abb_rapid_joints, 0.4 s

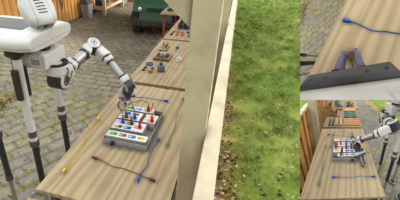R joints -87 108 118 119 106 92 -155, 503 363 41, -34 54 -77, 84 54 1, 26. Torso joints 683. Base. Camera 1152 -1315 1026, -24 84 -48, 96 28 2
MoveAbsJ [-86.8,107.6,118.4,118.6,106.4,92.1,-154.9], vmax, fine, tool0;
g_MoveTo 25.7;
Set_torso [683.0];
Set_base [0.0,0.0,0.0];

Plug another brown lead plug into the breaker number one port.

MoveAbsJ [-85.3,106.0,120.9,118.9,109.6,91.6,-156.0], vmax, fine, tool0;
Set_base [0.0,0.1,0.0];
